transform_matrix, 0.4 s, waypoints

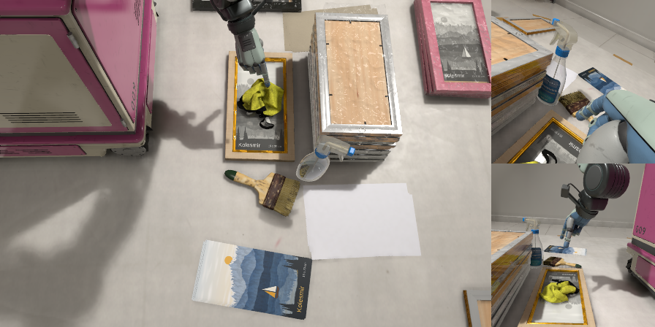R 682 -86 205, 33 3 -94, 13 -99 1, 61, tips 13 -10 103, 13 89 104, 5 37 62, -8 34 56, -18 32 50. Camera 591 -649 1080, 4 33 -94, 100 -3 3
matrix: 0.935 0.125 0.332 0.682 0.121 -0.992 0.033 -0.086 0.333 0.009 -0.943 0.205; gripper: 0.061; thumb: 0.013 -0.010 0.103; index: 0.013 0.089 0.104; middle: 0.005 0.037 0.062; ring: -0.008 0.034 0.056; little: -0.018 0.032 0.050

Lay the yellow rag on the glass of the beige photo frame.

done
